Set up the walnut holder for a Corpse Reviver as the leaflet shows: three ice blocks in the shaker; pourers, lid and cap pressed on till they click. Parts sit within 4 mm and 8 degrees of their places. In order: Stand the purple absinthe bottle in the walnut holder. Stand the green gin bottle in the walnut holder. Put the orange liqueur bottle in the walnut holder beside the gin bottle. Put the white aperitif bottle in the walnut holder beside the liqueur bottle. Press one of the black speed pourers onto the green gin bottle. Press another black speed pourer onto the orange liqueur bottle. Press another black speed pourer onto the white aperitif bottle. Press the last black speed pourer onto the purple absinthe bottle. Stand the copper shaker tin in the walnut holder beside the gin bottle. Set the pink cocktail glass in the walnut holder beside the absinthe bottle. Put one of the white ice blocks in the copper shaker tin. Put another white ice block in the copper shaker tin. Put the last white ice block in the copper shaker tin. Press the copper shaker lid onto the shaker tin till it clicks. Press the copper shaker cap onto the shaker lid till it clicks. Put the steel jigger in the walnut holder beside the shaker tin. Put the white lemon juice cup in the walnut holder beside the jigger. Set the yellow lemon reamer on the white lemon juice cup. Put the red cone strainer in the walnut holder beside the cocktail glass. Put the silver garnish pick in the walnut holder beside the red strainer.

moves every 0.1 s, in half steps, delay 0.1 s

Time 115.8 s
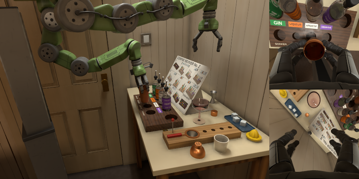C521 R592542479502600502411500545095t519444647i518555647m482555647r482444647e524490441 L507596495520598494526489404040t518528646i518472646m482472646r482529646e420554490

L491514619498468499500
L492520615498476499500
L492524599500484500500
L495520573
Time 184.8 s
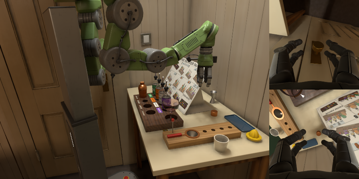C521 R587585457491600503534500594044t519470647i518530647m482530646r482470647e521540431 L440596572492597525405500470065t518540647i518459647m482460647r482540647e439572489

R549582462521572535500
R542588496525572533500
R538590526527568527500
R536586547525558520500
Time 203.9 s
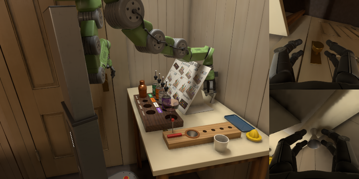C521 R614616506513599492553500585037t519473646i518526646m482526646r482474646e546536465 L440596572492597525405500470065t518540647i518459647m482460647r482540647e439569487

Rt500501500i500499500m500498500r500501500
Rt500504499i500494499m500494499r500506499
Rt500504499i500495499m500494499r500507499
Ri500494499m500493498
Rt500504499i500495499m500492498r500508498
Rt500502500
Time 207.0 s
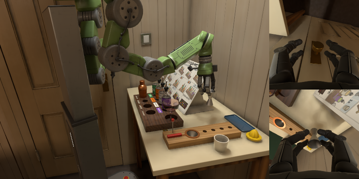C521 R581588456512599488550504586021t519480645i518517645m482524646r482475646e506550430 L440596572492597525405500470065t518540647i518459647m482460647r482540647e439570488

R414440572489424488500
R416436576490422490500
R419436578495422491500
R419436578496422492500
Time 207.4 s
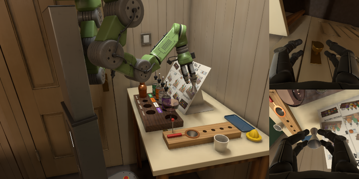C521 R564575471528596492498509600021t519480645i518517645m482524646r482476646e497549428 L440596572492597525405500470065t518540647i518459647m482460647r482540647e439570488

R419438578497424495500
R417442574497424495500
R412448568497422497500
R405460557496424499500
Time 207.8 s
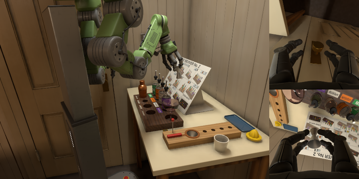C521 R547562487534594507446514583021t519480645i518517645m482524646r482476646e494545428 L440596572492597525405500470065t518540647i518459647m482460647r482540647e439570488

R399480542494430501500
R401506530494440501500
R406530521493452502500
R414560521491468505500
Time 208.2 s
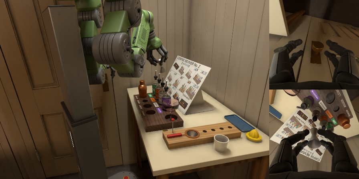C521 R526560496529594517414517549021t519480645i518517645m482524646r482476646e491546424 L440596572492597525405500470065t518540647i518459647m482460647r482540647e439570488

R424586521489482507500
R437604524489492507500e497528495
R451614525489498507500
R461616523491500505500
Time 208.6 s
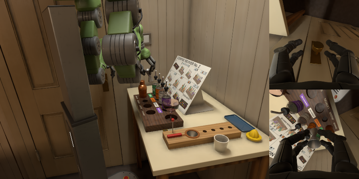C521 R513575500524596514409517537021t519480645i518517645m482524646r482476646e490551423 L440596572492597525405500470065t518540647i518459647m482460647r482540647e439570488

R468610520495500503500
R476594517
R484570510
R491540505502500501500
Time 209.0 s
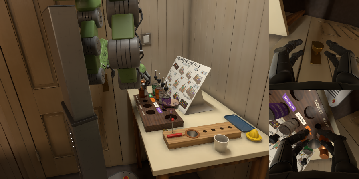C521 R506598504522597508409518537021t519480645i518517645m482524646r482476646e490558425 L440596572492597525405500470065t518540647i518459647m482460647r482540647e439570488

R494516501
hold
R500498500500500500500
R500498500
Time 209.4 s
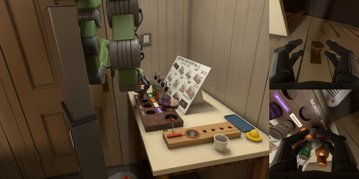C521 R505604505521597509409517537021t519480645i518517645m482524646r482476646e490560425 L440596572492597525405500470065t518540647i518459647m482460647r482540647e439570488

hold
hold
hold
R500508497
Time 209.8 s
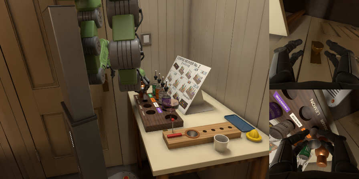C521 R505604505521597508409517537021t519480645i518517645m482524646r482476646e490560425 L440596572492597525405500470065t518540647i518459647m482460647r482540647e439570488

R501516496
R501516496
R498512499
R496506502
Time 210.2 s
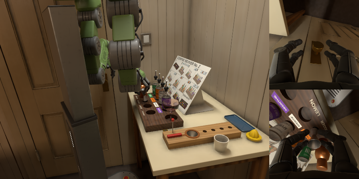C521 R505607505521597508409517537021t519480645i518517645m482524646r482476646e490560424 L440596572492597525405500470065t518540647i518459647m482460647r482540647e439570488

R493502502499500502500
R497502497502500507500
R504500495506500515500
R511502493508500519500
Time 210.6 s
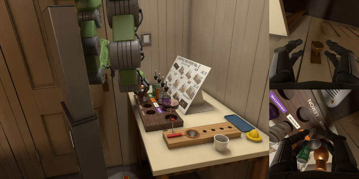C521 R504608505519598509408515537021t519480645i518517645m482524646r482476646e490560424 L440596572492597525405500470065t518540647i518459647m482460647r482540647e439570488

R515502494509500518500
R513506493507500513500
R509508495504500508500
R503514497
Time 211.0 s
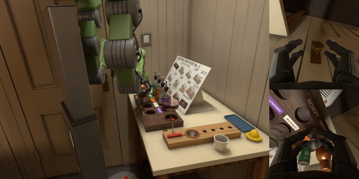C521 R507609504506599514407500537021t519480645i518517645m482524646r482476646e490561421 L440596572492597525405500470065t518540647i518459647m482460647r482540647e439570488

R500520500
R501522498500500500500
R500518497
R500510497
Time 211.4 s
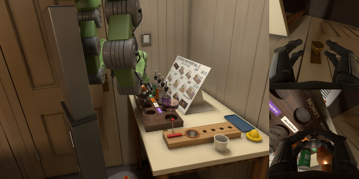C521 R507613504505599514407500537021t519480645i518517645m482524646r482476646e490562420 L440596572492597525405500470065t518540647i518459647m482460647r482540647e439570488

R498506499
hold
hold
hold
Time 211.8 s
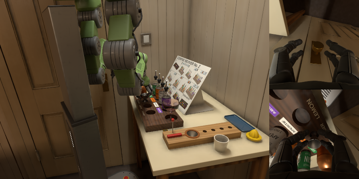C521 R507614504505599514407500537021t519480645i518517645m482524646r482476646e490563420 L440596572492597525405500470065t518540647i518459647m482460647r482540647e439570488

Rt500499500i500501500m500494498r500506498
R501498498500502500500t500493501i500508501m500501500r500499500
Rt500487501i500515502m500508500r500492500
R498500499t500486502i500517502m500510501r500490501
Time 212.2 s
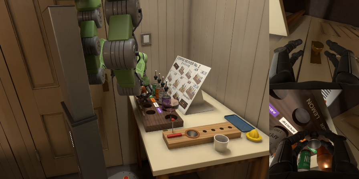C521 R507614504505599514407500538024t519479645i518518645m482525646r482475646e490563420 L440596572492597525405500470065t518540647i518459647m482460647r482540647e439570488

R498500499500502500500i500512501m500510500r500490500
R498496499t500496500m500505500r500495500
R500480497500498500500m500502500r500498500
R500462497500496500500t500498499i500503500m500502500r500498500
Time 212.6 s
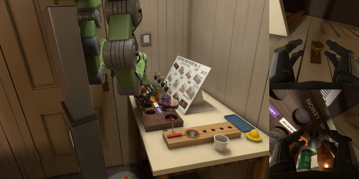C521 R507613504506599514408500539053t519465647i518534647m482535646r482465646e490562420 L440596572492597525405500470065t518540647i518459647m482460647r482540647e439570488

R503432497t500495500i500505500m500505500r500495500
R507406495
R515390491503504500500r500497500
R525384484504508498500
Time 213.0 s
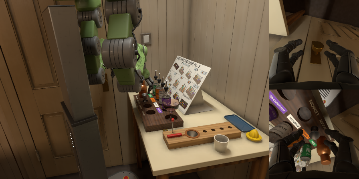C521 R507600504505599514407500537061t519462647i518538647m482538646r482462646e490558421 L440596572492597525405500470065t518540647i518459647m482460647r482540647e439570488

R543388476504512498500
R559398468504518498500
R578420458505524497500e500470500
R594442450504526495500
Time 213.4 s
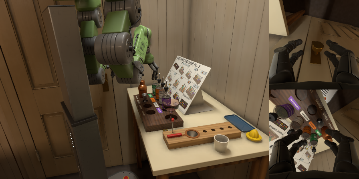C521 R516577499508598518411499545063t519461647i518539646m482539646r482461646e491549422 L440596572492597525405500470065t518540647i518459647m482460647r482540647e439570488

R604466445505528494500
R609484441505530494500
R610498440504530495500
R610506440504530495500
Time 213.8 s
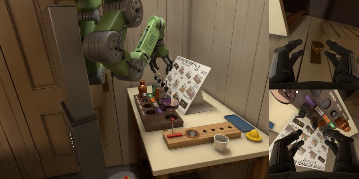C521 R538568488515597520422499562063t519461647i518539646m482540646r482461646e491547422 L440596572492597525405500470065t518540647i518459647m482460647r482540647e439570488

R609512439502532494500
R607514437502532494500e530522517 Le500498500
R604520432501534496500e533520514
R597526424500534497500e534520509 Le500498500
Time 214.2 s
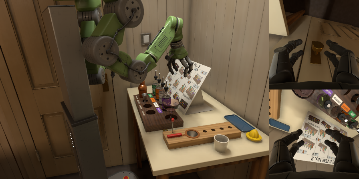C521 R564571474522596518440499580063t519461647i518539646m482540646r482461646e497551425 L440596572492597525405500470065t518540647i518459647m482460647r482540647e439570488

R586530413498534499500
R574534405497532500500
R556542396496532502500
R538546392496532502500
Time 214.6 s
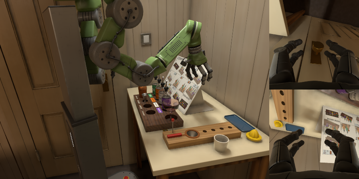C521 R582578455524596511460499592063t519461647i518539646m482540646r482461646e502554425 L440596572492597524405500470065t518540647i518459647m482460647r482540647e439570488

R521552391496532505500
R508558388498532506500
R497562389498530506500
R491562390496530505500
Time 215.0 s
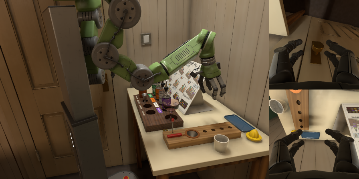C521 R586588435522597506480499598063t519461647i518539646m482540646r482461646e502557422 L440596572492597525405500470065t518540647i518459647m482460647r482540647e439570488

R484562392496526505500
R481564392499522504500
R481562400499516504500
R482556408497510503500
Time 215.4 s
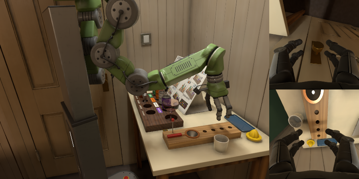C521 R583603409518598501500499600063t519461647i518539646m482540646r482461646e498562419 L440596571492597525405500470065t518540647i518459647m482460647r482540647e439570488

R485542429
R489528453
R493514477
R496506492
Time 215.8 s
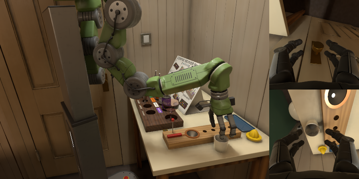C521 R580611396517599500503500600063t519461647i518539646m482540646r482461646e497564419 L440596571492597525405500470065t518540647i518459647m482460647r482540647e439570488

hold
hold
hold
hold
hold
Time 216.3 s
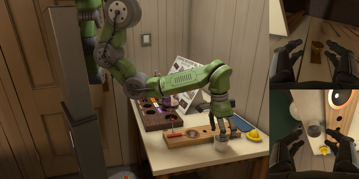C521 R580611395517599499503500600063t519461647i518539646m482540646r482461646e497564419 L440596571492597525405500470065t518540647i518459647m482460647r482540647e439570488

R499498502
hold
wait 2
R497512500500502500500
R497526500
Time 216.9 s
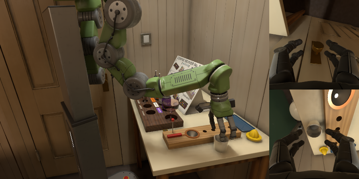C521 R580611395517599499503500600063t519461647i518539646m482540646r482461646e497564419 L440596571492597525405500470065t518540647i518459647m482460647r482540647e439570488

R497536500
R500538500t500503500i500497500m500497500r500503500
R498534499t500508500i500492500m500492500r500508500
R497522500t500512500i500488500m500488500r500512500
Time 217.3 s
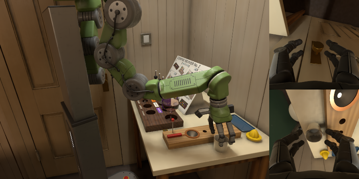C521 R580619395517599499503500600061t519462647i518538647m482539646r482462646e496566419 L440596571492597525405500470065t518540647i518459647m482460647r482540647e439570488

R497508500t500505500i500496500m500496500r500504500
R499502502t500504499i500493499m500493499r500507499
Rt500502500i500498500m500498500r500502500
Rt500504500i500495500m500495500r500505500
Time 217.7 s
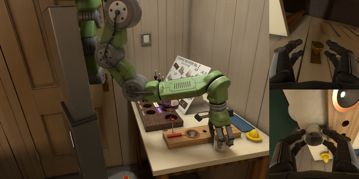C521 R580621396517599499504500600044t519470646i518530646m482530646r482470646e496566419 L440596571492597525405500470065t518540647i518459647m482460647r482540647e439570488

Rt500501500i500498500m500498500r500502500
Rt500504499i500493499m500493499r500507499
Rt500507498i500488497m500488497r500512497
R498496499t500508498i500488497m500487497r500513497
R498480499m500489497r500513496
R500458503
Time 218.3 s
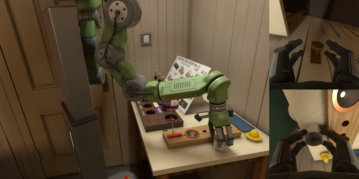C521 R580621395517599499504500600038t519473646i518527646m482527646r482472646e496566419 L440596571492597525405500470065t518540647i518459647m482460647r482540647e439570488

R504430511500500497500e507488498
R508408525e511484499
R516400547501500496500
R526402567501498493500
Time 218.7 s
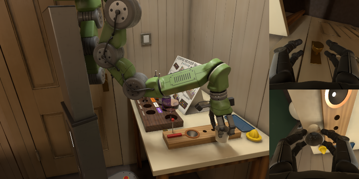C521 R581605399519598499504500600037t519474646i518527646m482527646r482472646e498562419 L440596571492597525405500470065t518540647i518459647m482460647r482540647e439570488

R529414585501494493500
R527426597502488491500
R525436605500482490500
R522444610502478488500
